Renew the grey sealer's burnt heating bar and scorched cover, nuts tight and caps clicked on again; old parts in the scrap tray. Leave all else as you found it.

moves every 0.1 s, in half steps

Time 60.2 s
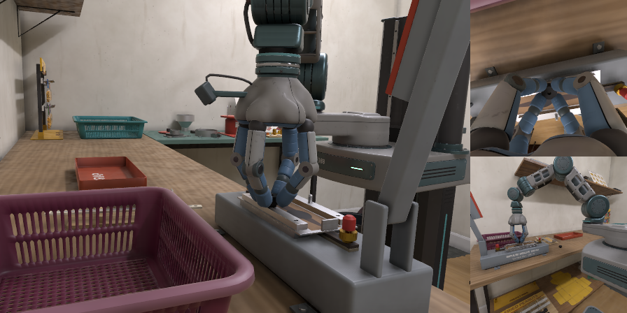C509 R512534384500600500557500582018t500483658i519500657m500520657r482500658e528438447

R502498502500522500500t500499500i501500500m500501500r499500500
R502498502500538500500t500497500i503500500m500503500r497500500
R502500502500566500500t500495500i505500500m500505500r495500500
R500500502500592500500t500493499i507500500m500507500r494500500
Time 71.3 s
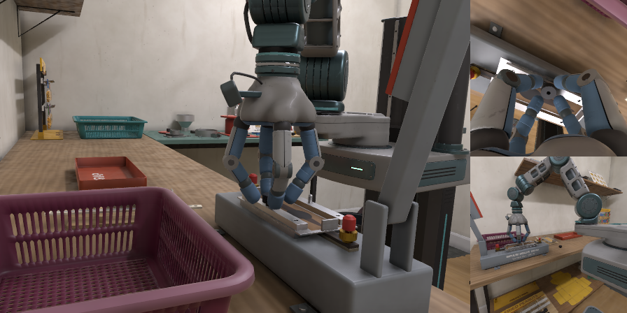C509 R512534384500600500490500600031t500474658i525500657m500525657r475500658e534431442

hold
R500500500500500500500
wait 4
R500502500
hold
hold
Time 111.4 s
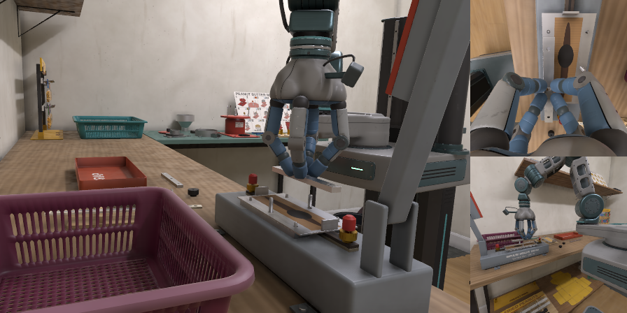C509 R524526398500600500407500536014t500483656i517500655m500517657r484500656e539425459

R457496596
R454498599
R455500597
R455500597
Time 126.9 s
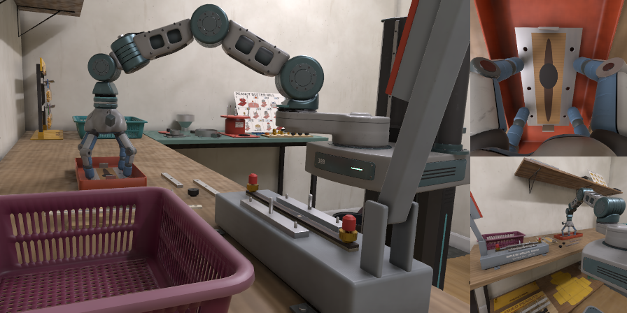C509 R415552507500600500407500536106t500437657i563500658m500562658r436500658e481458509

hold
R500502500
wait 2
Rm500483498r518500498
Rt500505500i491500500m500491500r510500500
Rt500493501i506500501m500506501r495500501
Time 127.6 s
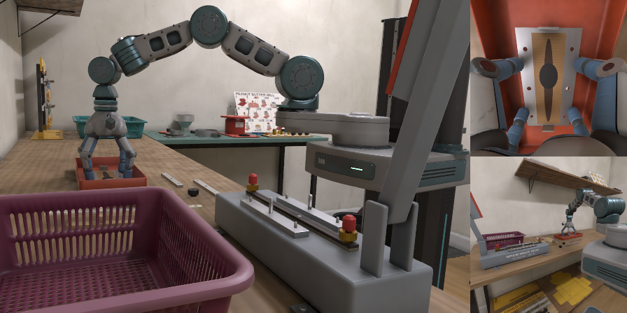C509 R415553507500600500407500536106t500437657i563500658m500563658r436500658e481458509

Rt500484500i516500499m500516499r485500499
Rt500483500i518500499m500519499r483500499
Ri513500499m500513499
Ri505500499r494500499
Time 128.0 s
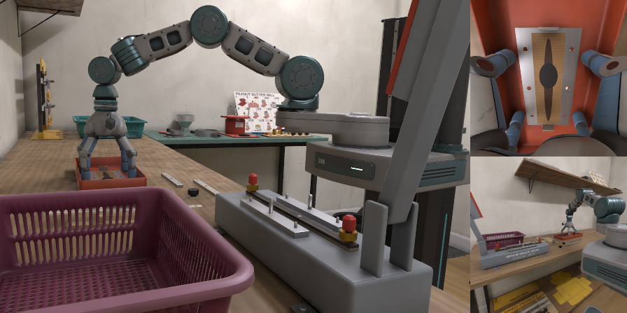C509 R415553507500600500407500536139t500421658i579500658m500579658r422500658e481458509

Ri501500500
R500496500
R500484500
R500468500
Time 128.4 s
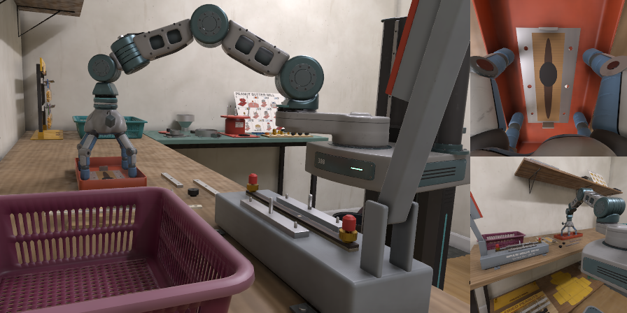C509 R415550507500600500407500536141t500420658i580500658m500580658r420500657e481457509

R500462500
R500466500
R500480500
hold
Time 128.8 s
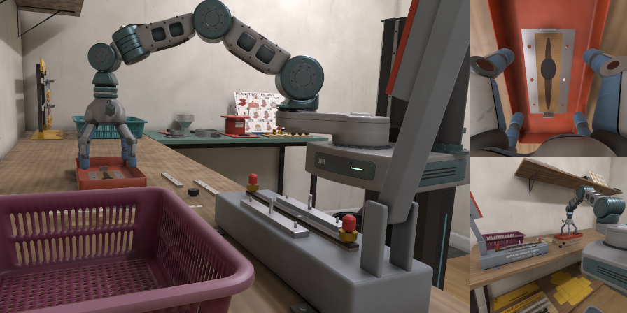C509 R415545507500600500407500536141t500420658i580500658m500580658r420500657e483455509

hold
hold
R502476498t500511500i488500500m500489500r513500500
R507450495
R519428483t500511500i489500500m500489500r512500500
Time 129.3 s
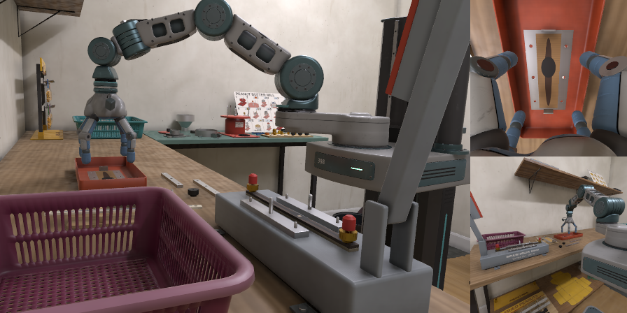C509 R415540506500600500407500536126t500428658i572500658m500573658r428500657e484452509

R535422466t500510500i489500500m500489500r512500500
R553438445t500511500i489500500m500489500r512500500
R568464432t500511500i489500500m500489500r512500500
R576484425t500511500i489500500m500489500r512500500
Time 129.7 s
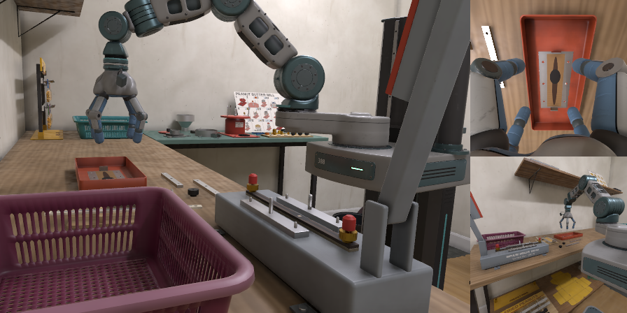C509 R426527496499600500407499536101t500441658i560500658m500561658r441500657e495440505

R578496423t500511500i488500500m500489500r512500500e553462480
R578500421t500512500i488500500m500488500r512500500
R578500425t500512500i488500500m500488500r512500500
R578500421t500513500i487500500m500487500r512500500
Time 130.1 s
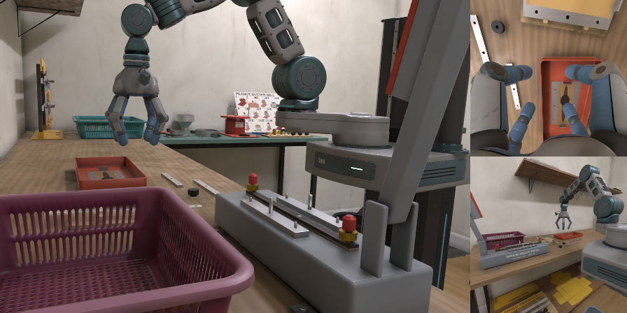C509 R443526479499600500407499536073t500455658i546500658m500547658r455500658e506432499

R580500422t500513500i487500500m500487500r512500500
R580500424t500513500i487500500m500487500r512500500
R578500423t500512500i487500500m500487500r512500500
R578500423t500507500i494500500m500492500r505500500
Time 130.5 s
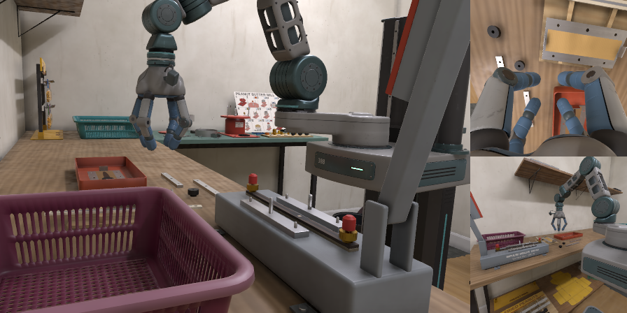C509 R458526464499600500407499536046t500469658i533500658m500534658r468500658e516427494

R578498423t500504500i494500500m500493500r505500500
R578498423t500504498i495500498m500495498r504500498
R578500423t500507497i490500496m500491496r510500497
R578500423t500500499i498500500m500498500r502500500
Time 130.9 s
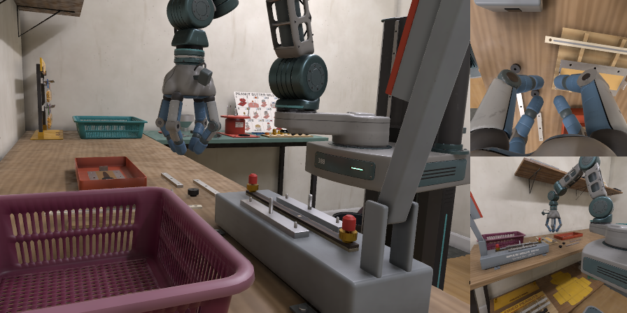C509 R477526446500600500407499536027t500478656i524500656m500524657r476500656e523425488

R578500423t500498501i501500501e521498476
R578500423
R578500425
R576500425
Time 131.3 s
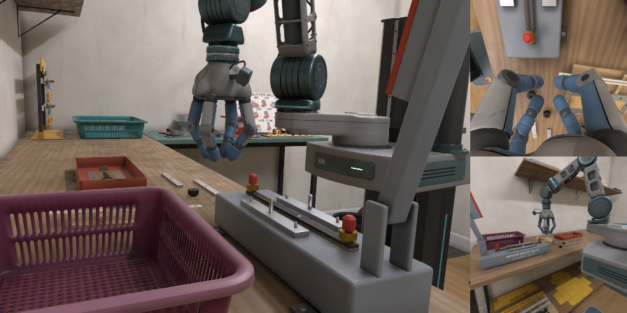C509 R494526429500600500407499536029t500476657i524500657m500524658r476500657e528424481

R570500430
R555500447
R538500462
R520500481
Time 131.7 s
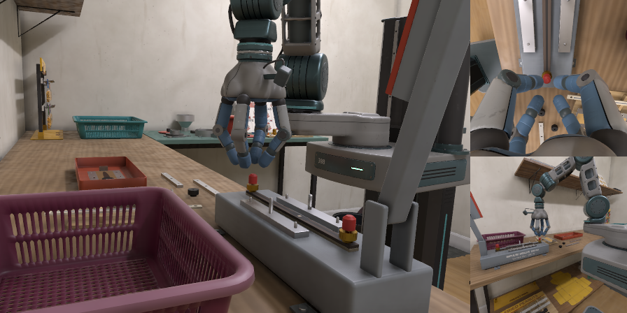C509 R506526417500600500407500536029t500476657i524500657m500524658r476500657e531424474

hold
hold
hold
hold
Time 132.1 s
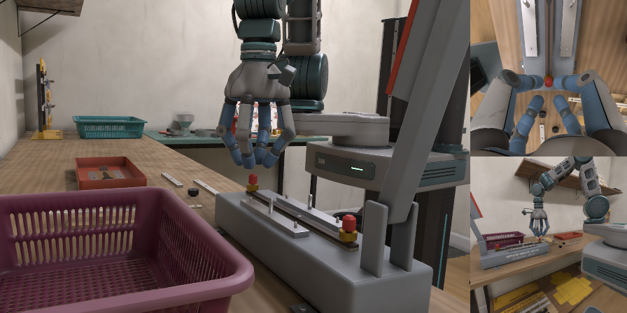C509 R507526416500600500407500536029t500476657i524500657m500524658r476500657e531424473

R500512500
R500524500
R500526500
R500520500
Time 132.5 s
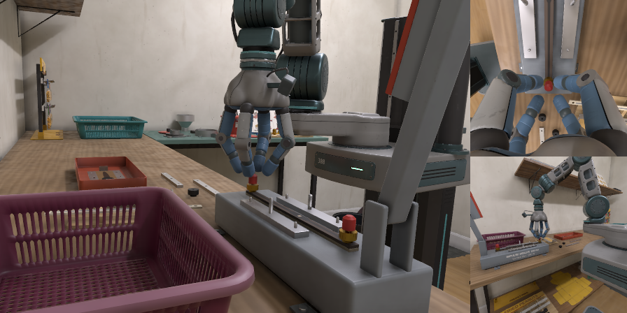C509 R507530416500600500407500536029t500476657i524500657m500524658r476500657e531425471

R500518500
R500516500
R500510500
hold
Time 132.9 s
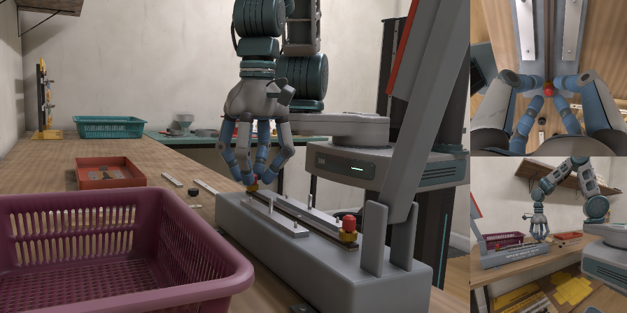C509 R507534416500600500407500536029t500476657i524500657m500524658r476500657e530426470

hold
Rt500505500i496500500m500494500r504500500
hold
Rt500505500i495500500m500494500r504500500
Rt500505500i495500500m500494500r504500500
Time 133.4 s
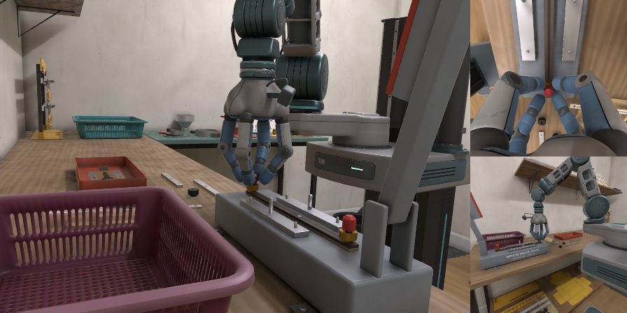C509 R507534416500600500407500536021t500480658i521500657m500520658r479500657e530426470

Rt500505500i495500500m500494500r504500500
Rt500505500i495500500m500494500r504500500
Rt500505500i495500500m500499499r504500500
Rt500500499i495500500r504500500
Rt500500499i500500499r505500500
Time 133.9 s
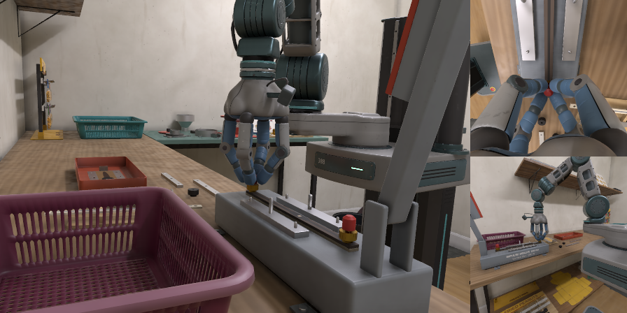C509 R507533416500600500407500536012t500485658i516500658m500516658r484500657e530426470

Rt500507497i492500496m500490496r507500497
Rt500518491i477500486m500475486r521500487
Rt500522488i470500481m500469481r527500481
hold
Rm500471481
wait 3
R500494500
R500488500
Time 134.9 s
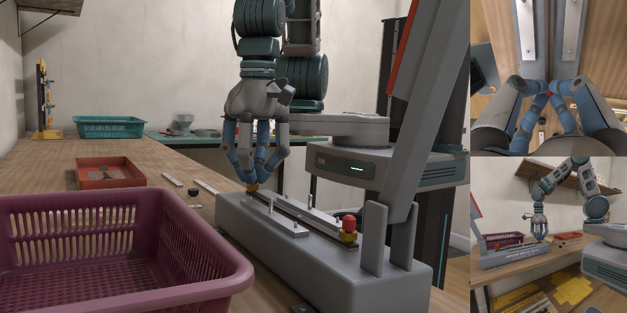C509 R507533416500600500407500536008t500487657i514500657m500514657r486500657e530426470

R500482500t500521488i470500480m500469480r528500481
R500474500t500523485i467500476m500466476r531500477
R500482500t500519488i472500481m500471481r526500482
R500484500t500519489r526500483
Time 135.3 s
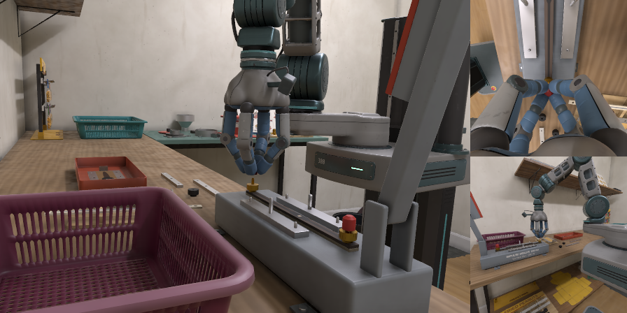C509 R507529416500600500407500536008t500487657i514500657m500514657r487500657e531425472

hold
hold
hold
hold
